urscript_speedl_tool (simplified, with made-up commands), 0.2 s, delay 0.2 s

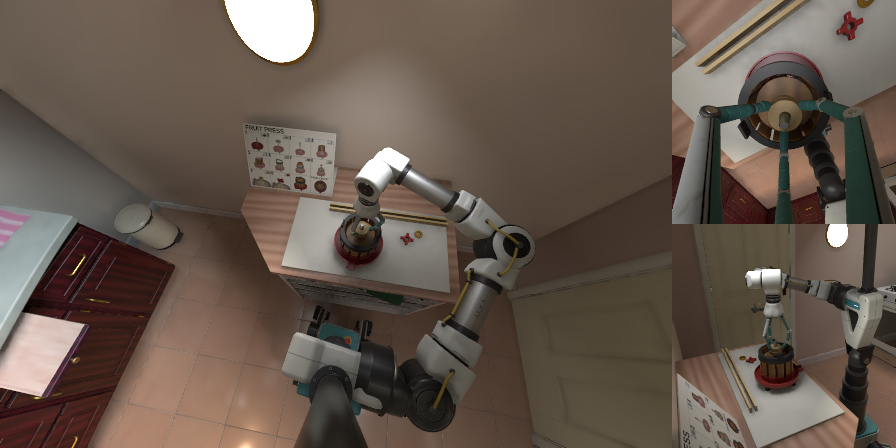R 94 760 363, 1 100 1, 35 1 -94, 47, tips 0 -28 199, 26 16 199, -28 16 200. Base. Camera 948, 0 90 45, 100 0 0

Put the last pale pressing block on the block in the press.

speedl(in_tool([0.007, 0.002, -0.111, 0.00, 0.00, 0.00]), a=5)
rq_move(184)
set_thumb([0.000, 0.012, 0.001])
set_index([0.000, 0.000, 0.000])
set_middle([0.000, 0.000, 0.000])
set_base([0.000, 0.000, 0.00])
